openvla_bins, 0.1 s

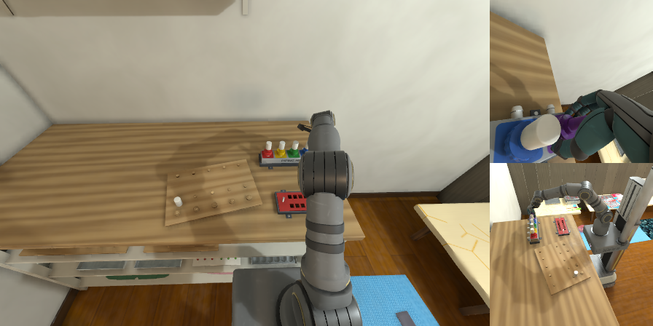R 323 -55 779, -1 71 70, 76 -45 47, 38, tips 14 13 104, 21 63 105, 4 64 105. Base. Camera 583, 0 -70 -72

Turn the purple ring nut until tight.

128 128 128 128 102 101 121 128 128 128 128 128 128 128 129 128 128 128 128
